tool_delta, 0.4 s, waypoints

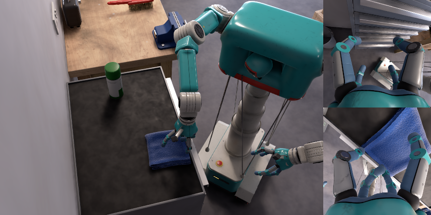R 90 1068 668, -4 99 -12, -23 11 97, 44, tips 0 -44 123, 81 0 118, 0 14 123, 11 0 95. L 389 1139 617, -73 67 15, -55 -70 44, 91, tips 0 52 123, 52 0 123, 0 -52 123, -52 0 123. Camera 2109, 0 79 62, 100 0 0

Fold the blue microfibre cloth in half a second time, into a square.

R507574462495496490546t500492500i471500505m500538500r438500528 L500500500500500500501i500500500m500501500r500500500
